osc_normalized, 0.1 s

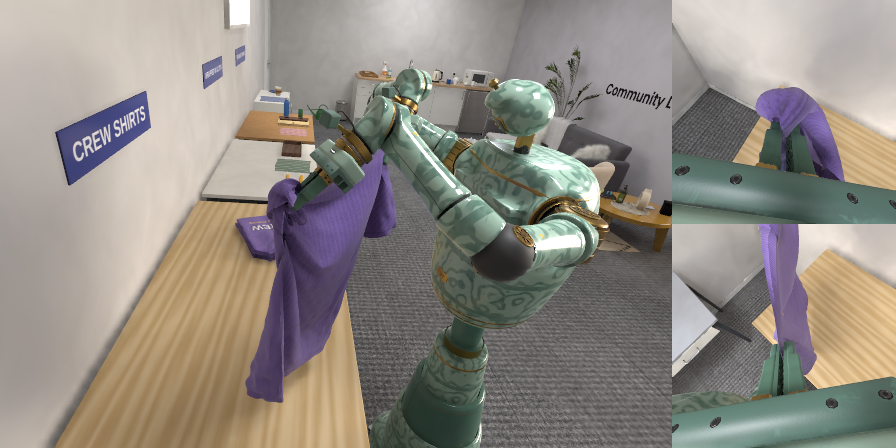R 360 -45 1492, 41 46 -79, 74 -67 -1, 3. L 604 209 1495, 74 14 -66, 17 -98 -1, 7. Base. Camera 680 826 1781, -22 -86 -46, -98 19 9

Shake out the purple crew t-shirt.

[0.057, -0.044, 0.080, 0.000, 0.000, 0.000, 1.00, 0.050, -0.047, 0.081, 0.000, 0.000, 0.000, 0.91, 0.000, 0.000, 0.000]
